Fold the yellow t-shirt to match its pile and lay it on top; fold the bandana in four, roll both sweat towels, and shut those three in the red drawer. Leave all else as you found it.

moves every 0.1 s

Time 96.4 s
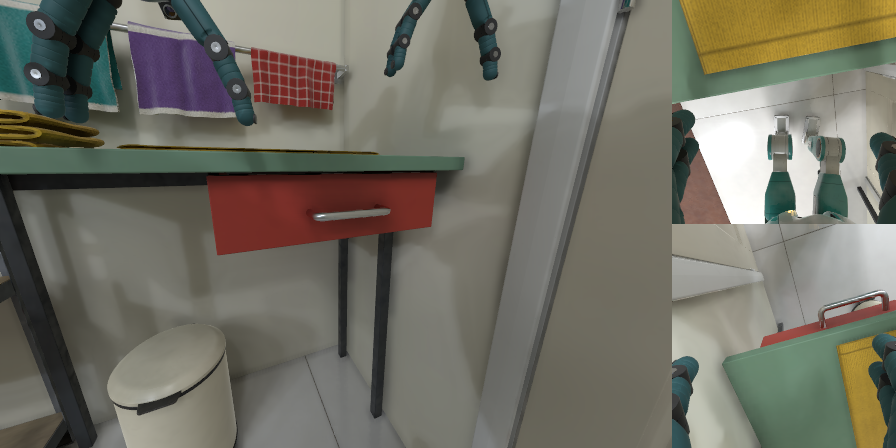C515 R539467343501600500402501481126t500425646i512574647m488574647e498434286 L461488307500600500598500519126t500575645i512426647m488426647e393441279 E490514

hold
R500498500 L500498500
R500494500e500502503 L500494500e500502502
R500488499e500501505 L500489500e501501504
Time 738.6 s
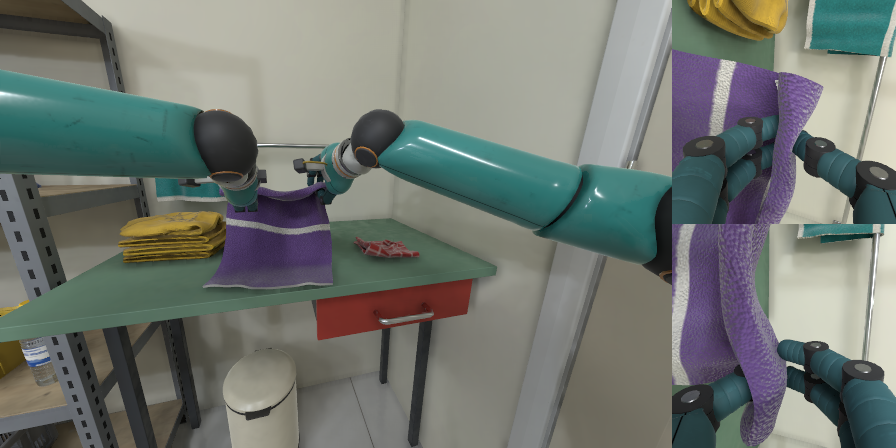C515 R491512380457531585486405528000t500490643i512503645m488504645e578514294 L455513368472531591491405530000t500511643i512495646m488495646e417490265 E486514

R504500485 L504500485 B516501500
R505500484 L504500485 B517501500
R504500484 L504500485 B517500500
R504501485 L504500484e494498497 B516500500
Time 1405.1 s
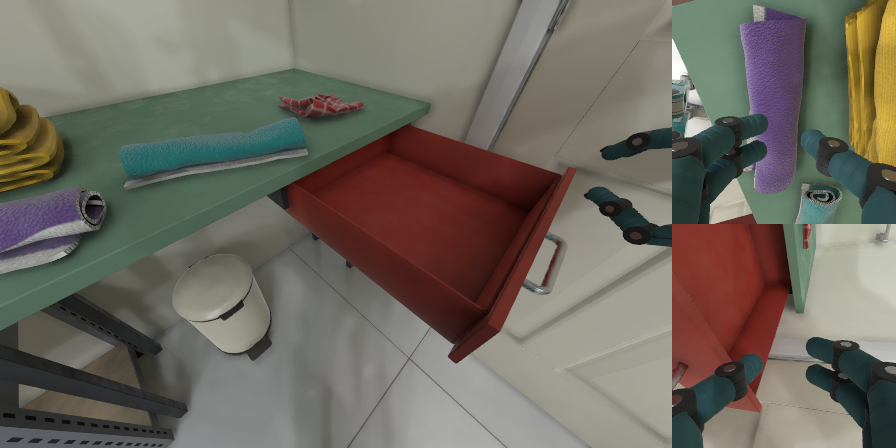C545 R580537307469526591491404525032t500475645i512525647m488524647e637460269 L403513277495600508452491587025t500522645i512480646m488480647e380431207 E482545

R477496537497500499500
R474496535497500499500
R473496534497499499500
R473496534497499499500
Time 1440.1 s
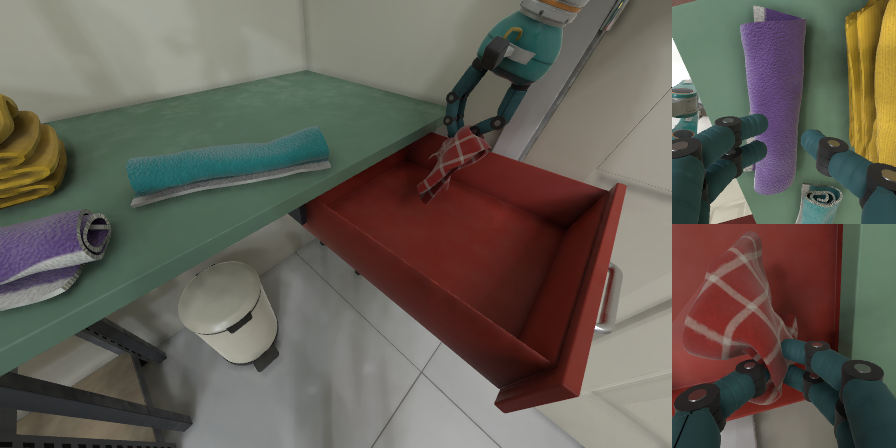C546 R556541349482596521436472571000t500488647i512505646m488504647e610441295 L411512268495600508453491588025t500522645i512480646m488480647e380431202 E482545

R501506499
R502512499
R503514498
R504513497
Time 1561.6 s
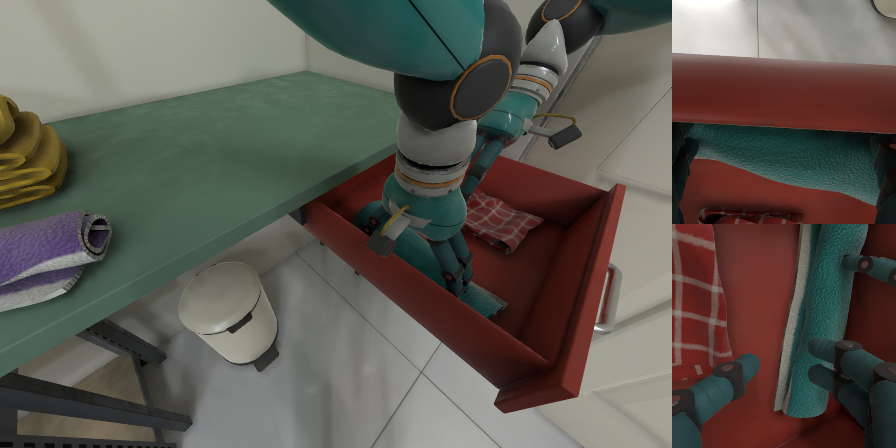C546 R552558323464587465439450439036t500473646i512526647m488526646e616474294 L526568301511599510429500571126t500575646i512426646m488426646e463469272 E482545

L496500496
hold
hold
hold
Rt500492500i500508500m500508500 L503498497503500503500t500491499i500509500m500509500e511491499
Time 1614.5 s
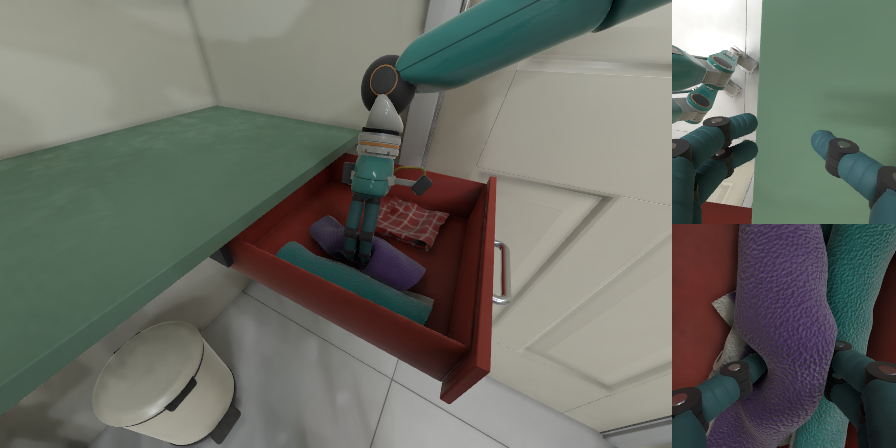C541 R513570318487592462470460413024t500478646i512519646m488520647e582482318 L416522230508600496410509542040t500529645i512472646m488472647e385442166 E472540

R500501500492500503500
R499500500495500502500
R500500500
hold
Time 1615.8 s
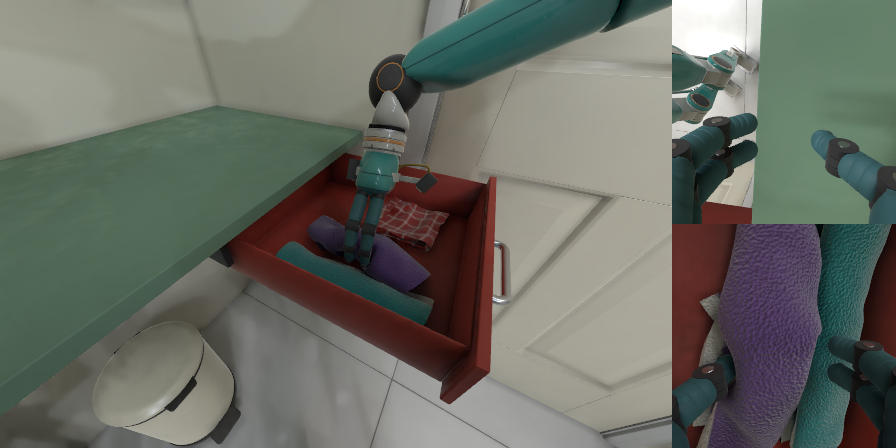C541 R514569318485590460467457416068t500457646i512541647m488542647e584481317 L416522230508600496410509542040t500529645i512472646m488472647e385442166 E472540

R501499502501501500500
R501499502502502499500
R500498502502502499500
R501499501502502499500
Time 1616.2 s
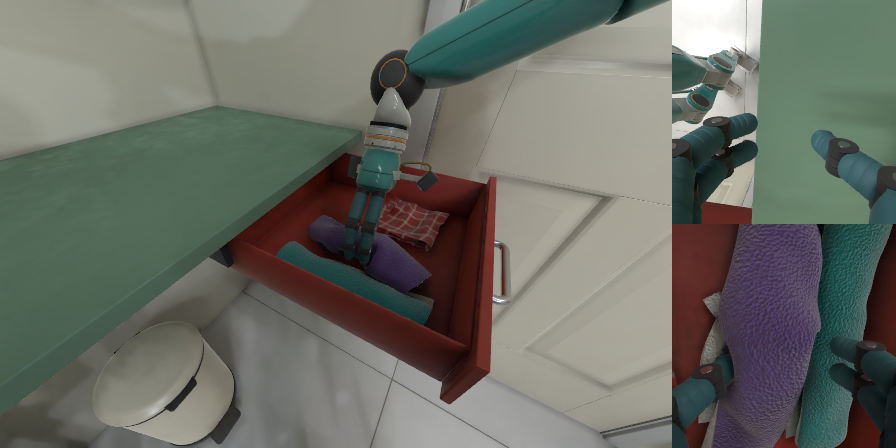C541 R514568319485592463465460415070t500456646i512542647m488543647e585480318 L416522230508600496410509542040t500529645i512472646m488472647e385442166 E472540

R501499501502502499500
R501499502502502499500
R501499503
hold
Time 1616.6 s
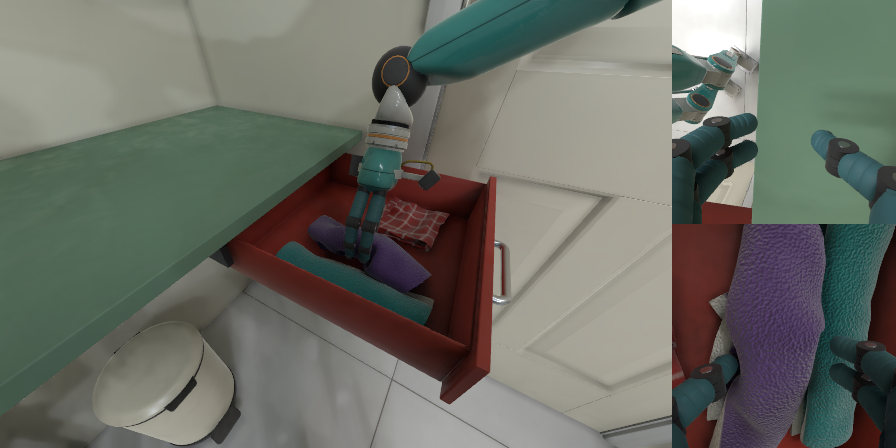C541 R515568320485593465463462415070t500456646i512542647m488543647e585479318 L416522230508600496410509542040t500529645i512472646m488472647e385442166 E472540

R500500501501500500500
hold
hold
hold
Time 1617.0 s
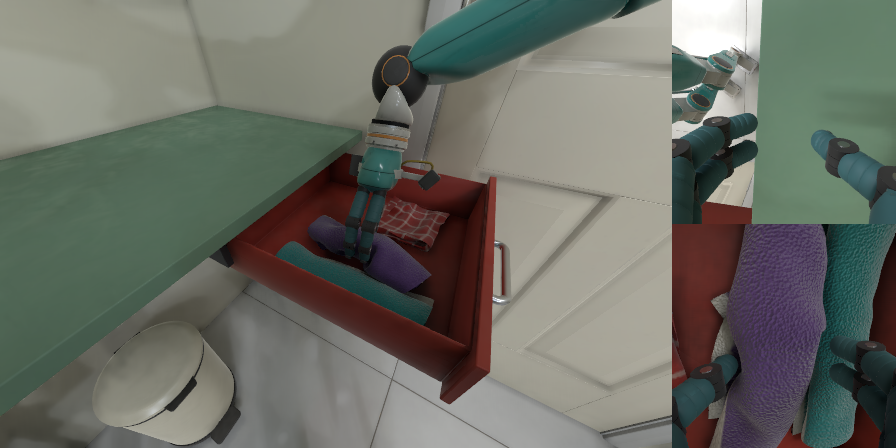C541 R515568320485593466463463415070t500456646i512542647m488543647e585479318 L416522230508600496410509542040t500529645i512472646m488472647e385442166 E472540

R500495501
R500491502501501499500
R500489503
R501489503501501500500
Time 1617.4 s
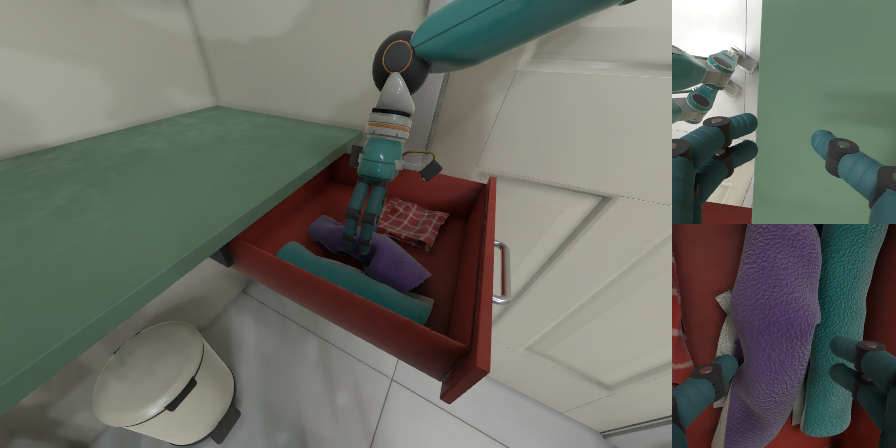C541 R515564321485593467461464415070t500456646i512542647m488543647e586477318 L416522230508600496410509542040t500529645i512472646m488472647e385442166 E472540

R501489503501501500500
R501489503501500499500
R501490503502500499500
R501490503502501499500
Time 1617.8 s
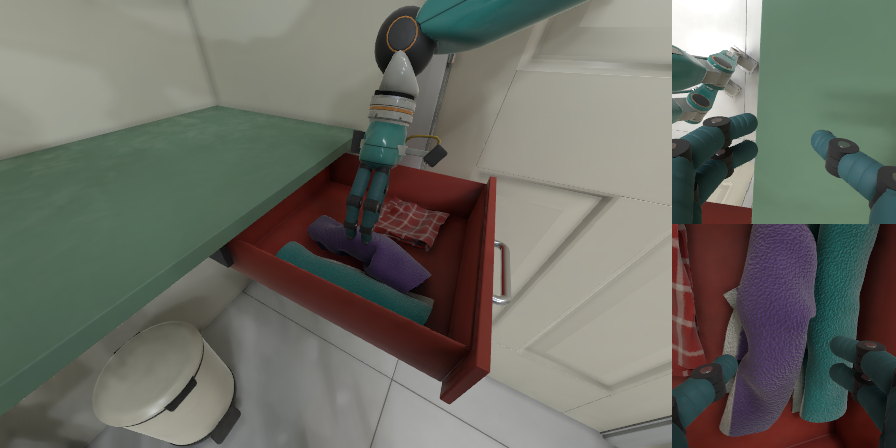C541 R515560322486594470460467414070t500456646i512542647m488543647e587474318 L416522230508600496410509542040t500529645i512472646m488472647e385442166 E472540

R502490503503502498500
R502489503504502498500
R502489503504501498500
R502490503503501498500
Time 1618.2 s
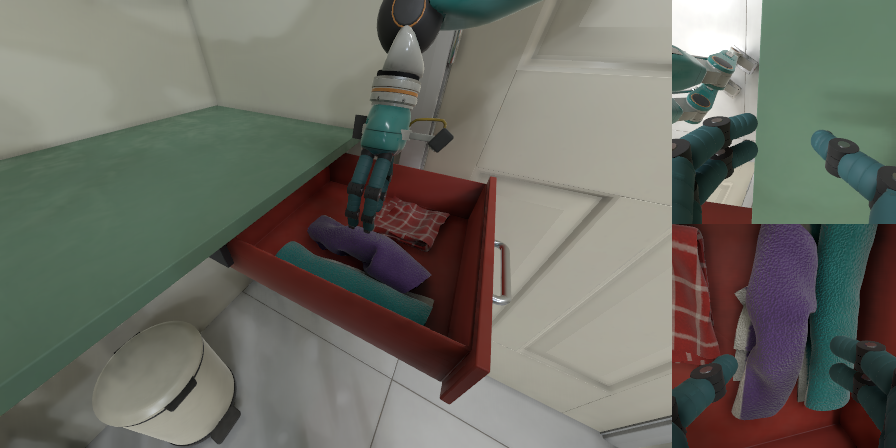C541 R516555324488596475457472414070t500456646i512542647m488543647e589470318 L416522230508600496410509542040t500529645i512472646m488472647e385442166 E472540

R502490503503502498500
R502490504504502498500
R502490504504501498500
R502491503503501498500
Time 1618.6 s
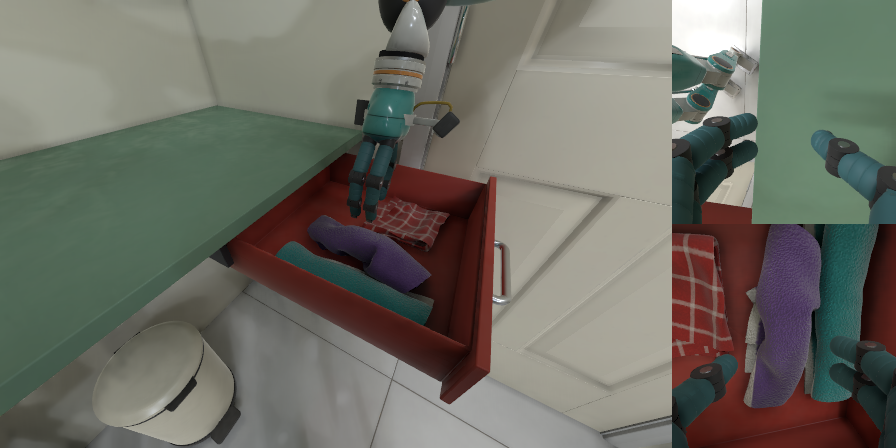C541 R517551326490598481455478414070t500456646i512542647m488543647e589467318 L416522230508600496410509542040t500529645i512472646m488472647e385442166 E472540

R501494502
hold
hold
R501500502501508499500t500496500i500505500m500505500e501495500
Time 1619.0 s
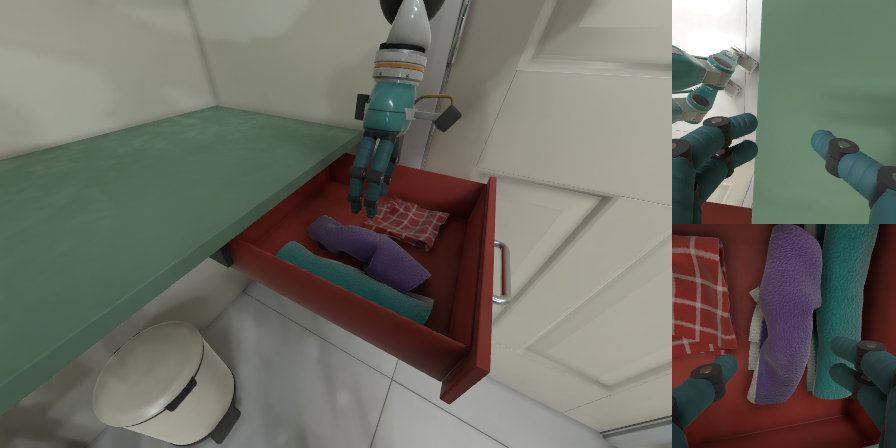C541 R517550326490598482453479414070t500456646i512542647m488543647e590466317 L416522230508600496410509542040t500529645i512472646m488472647e385442166 E472540

R502501503501515498500t500494500i500507500m500507500
R502501504501517498500
R502501504502518498500
R502501503502518498500
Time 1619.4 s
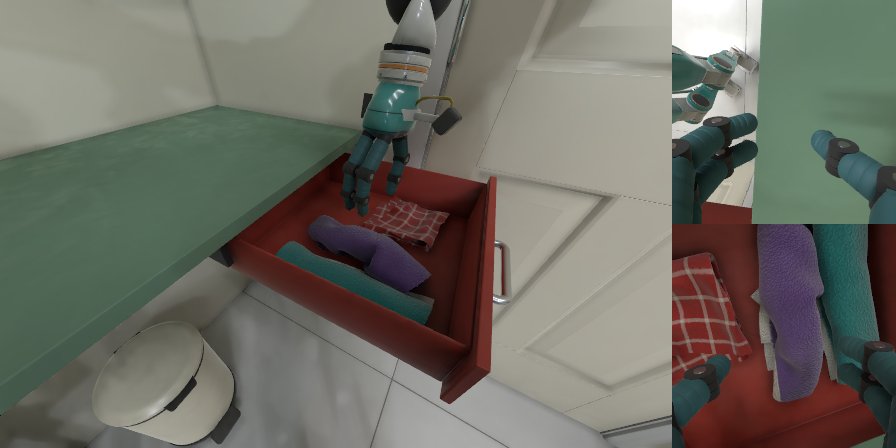C541 R518550328489599487431483429082t500450646i512549647m488549647e591464317 L416521230508600496410509542040t500529645i512472646m488472647e385442166 E472540

R501501503502518498500
R501502503502518498500
R501502503501517498500
R501502503501517498500
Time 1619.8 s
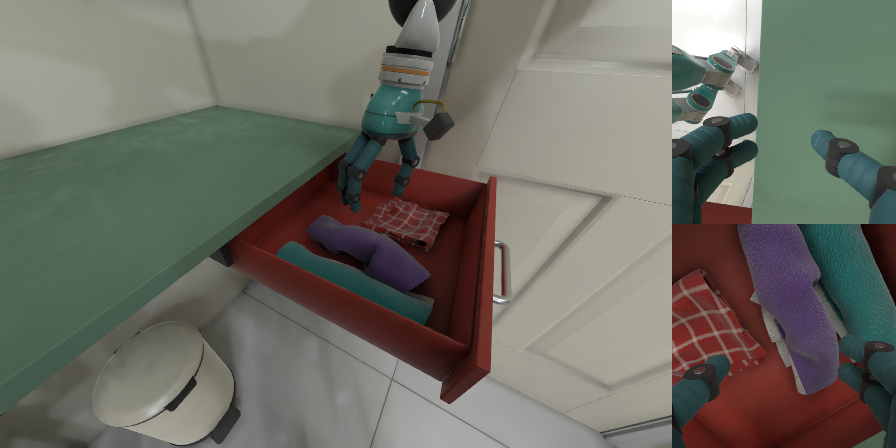C541 R519551329490599492414487450082t500450646i512549647m488549647e591464317 L416521230508600496410509542040t500529645i512472646m488472647e385442166 E472540

R501502503502518498500e498496500
R501502502502518498500
R501502502501517498500
R501503502501517497500
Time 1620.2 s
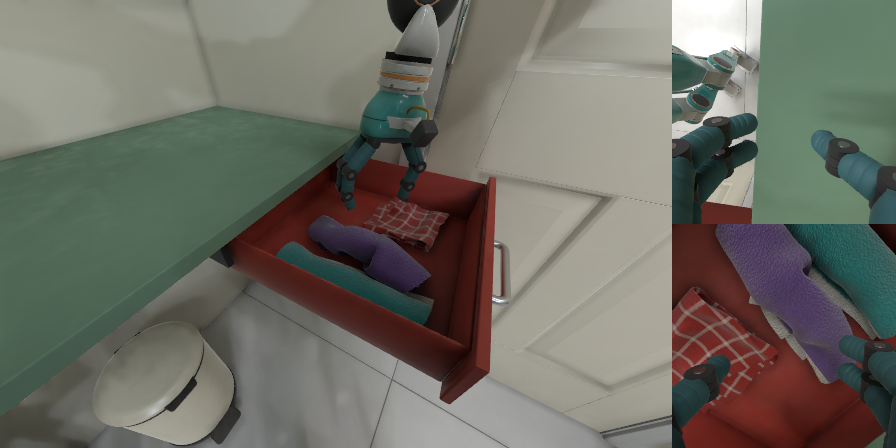C541 R519552330491600497404491474082t500450646i512549647m488549647e591463317 L416522230508600496410509542040t500529645i512472646m488472647e385442166 E472540

R501502502502518497500
R500502502501518498500
R501503502500518499500
R501504502500517499500
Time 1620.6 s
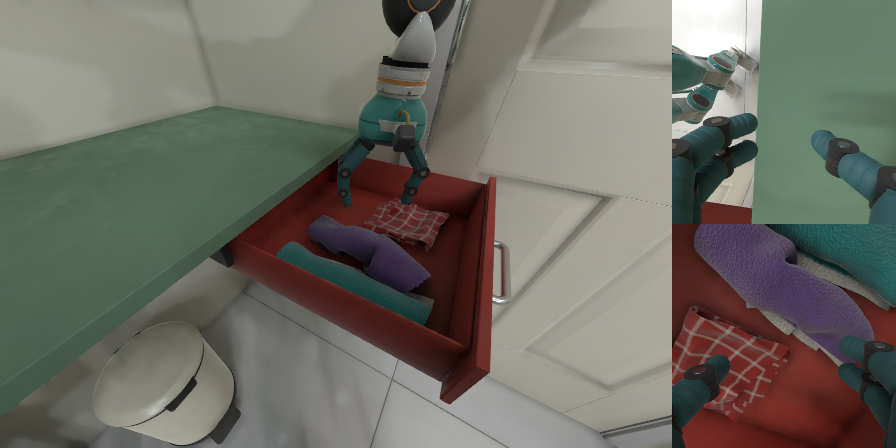C541 R519553331494600500400494501082t500450646i512549647m488549647e590464317 L416522230508600496410509542040t500529645i512472646m488472647e385442166 E472540

R500504502500517498500
R500504502499518498500
R500504501499518499500
R500504501500518499500e496500501
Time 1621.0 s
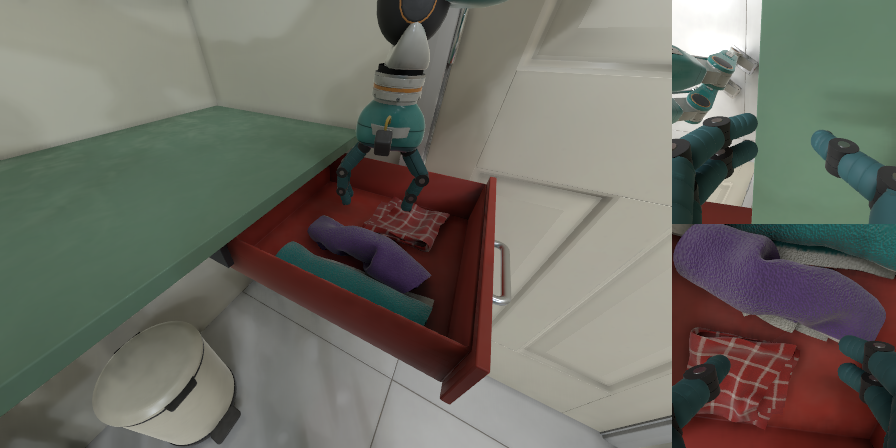C541 R520555332496600500404496528082t500450646i512549647m488549647e588465318 L416522230508600496410509542040t500529645i512472646m488472647e385442166 E472540

R500504501500517498500e495500502
R500505501500517498500e495502502
R500506501500518499500e496503501
R500504502500518499500
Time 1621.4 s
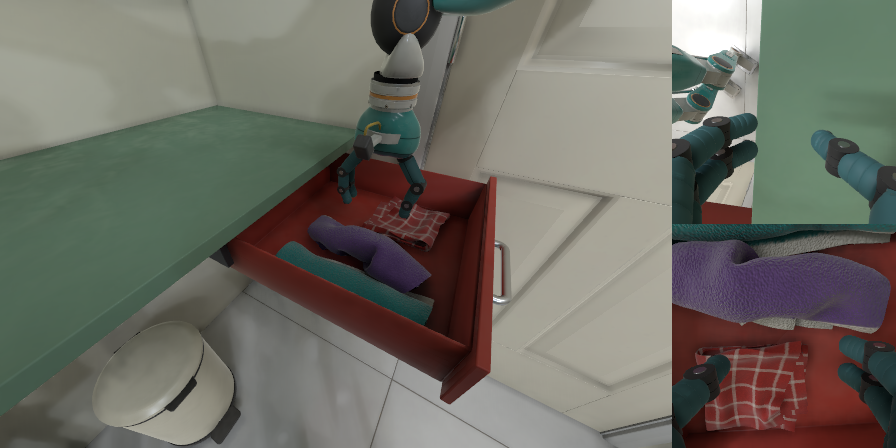C541 R520557333498600501415498553082t500450646i512549647m488549647e586466318 L416522230508600496410508542040t500529645i512472646m488472647e385442166 E472540

R500506500499517499500
R500511499499511499500
R500514501500506499500
R500516500
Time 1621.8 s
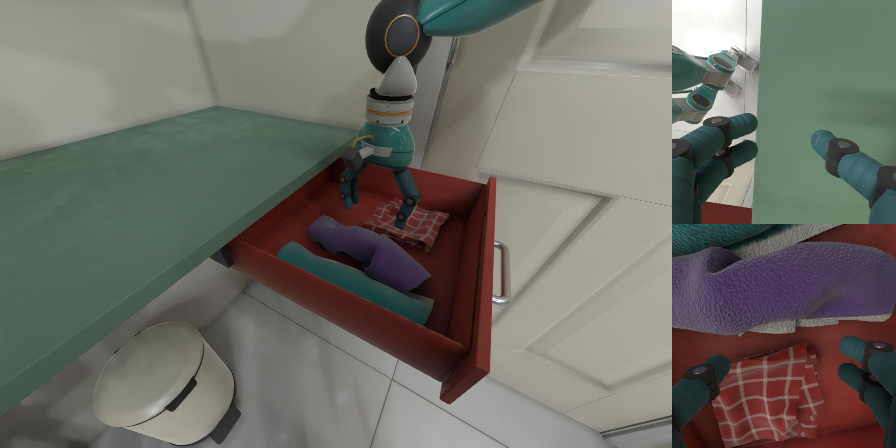C541 R520562333500600500424500565082t500450646i512549647m488549647e584469319 L416522230508600496410509542040t500529645i512472646m488472647e385442166 E472540

R500517500
R500518500
R499516500
R500510500
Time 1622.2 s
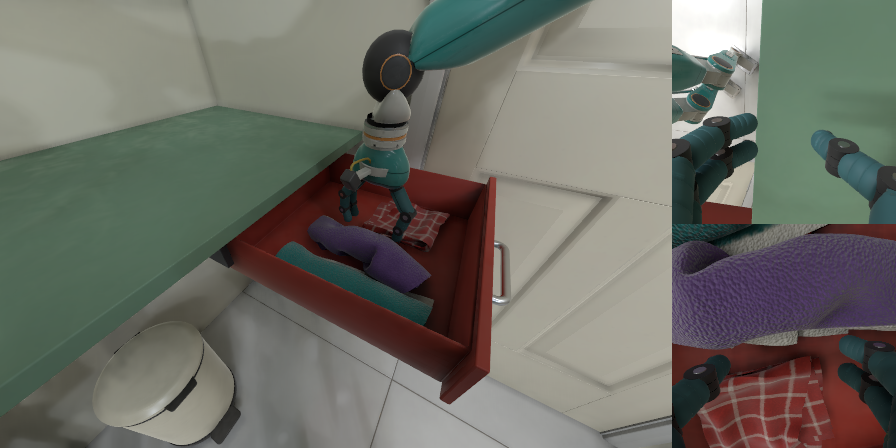C541 R520569333500600500424500565082t500450646i512549647m488549647e583473319 L416522230508600496410509542040t500529645i512472646m488472647e385442166 E472540

hold
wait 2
R500500500
R500501500
R500503500
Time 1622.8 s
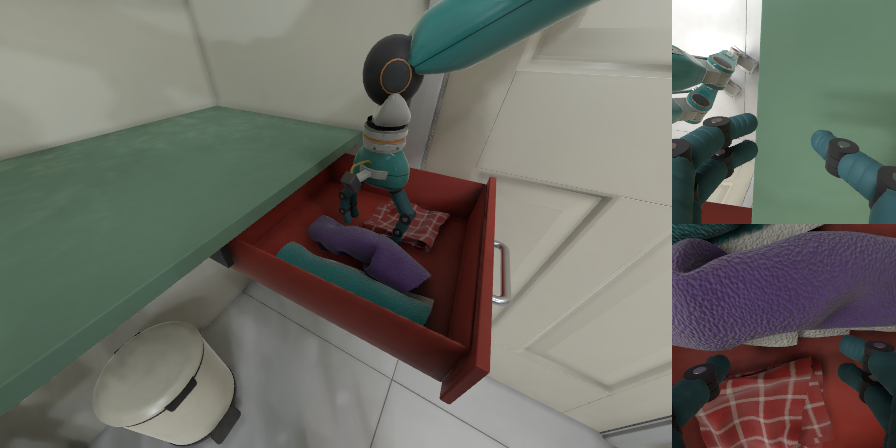C541 R520570333500600500424500565082t500450646i512549647m488549647e583474319 L416522230508600496410509542040t500529645i512472646m488472647e385442166 E472540

R500505499
R499506499
R499506499500501500500
R500506499
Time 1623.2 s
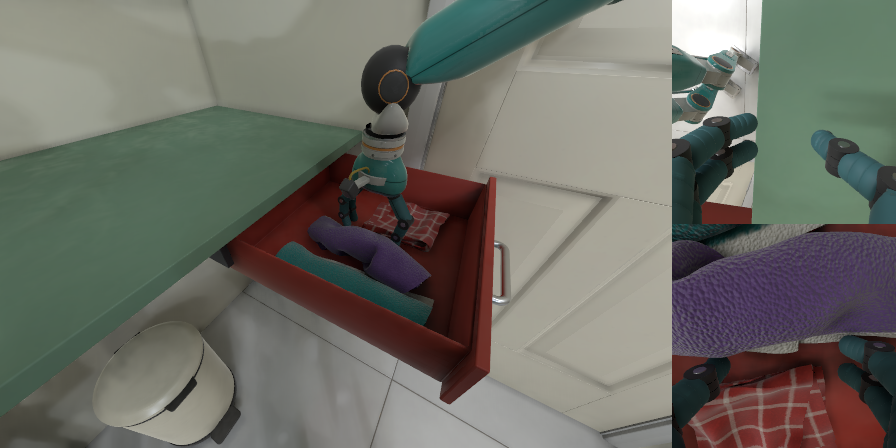C541 R519572332500600500424500565082t500450646i512549647m488549647e582475319 L416522230508600496410509542040t500529645i512472646m488472647e385442166 E472540

R500506499
R500506499
R499506500
R499506500
